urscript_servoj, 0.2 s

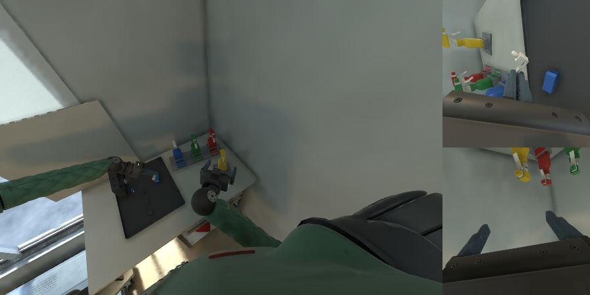R joints -7 13 -43 140 -63 -96 54, 491 -130 348, 77 -52 -36, 56 83 0, 110. L joints 68 54 -106 93 135 -39 -8, 697 230 134, -6 -75 -66, 14 65 -75, 4. Torso joints 945. Base. Camera 135 -18 902, 63 -19 -75, -29 -96 0
servoj([-0.1158, 0.2285, -0.7566, 2.4392, -1.0953, -1.6720, 0.9485]) # right
rq_move(0) # right
servoj([1.1810, 0.9368, -1.8461, 1.6170, 2.3595, -0.6891, -0.1453]) # left
rq_move(247) # left
set_torso([0.945])
set_base([0.000, 0.000, 0.0000])

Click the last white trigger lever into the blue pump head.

servoj([1.1656, 0.9147, -1.8293, 1.5886, 2.4754, -0.6891, 0.0472]) # left
rq_move(255) # left
set_base([0.000, 0.000, 0.0003])
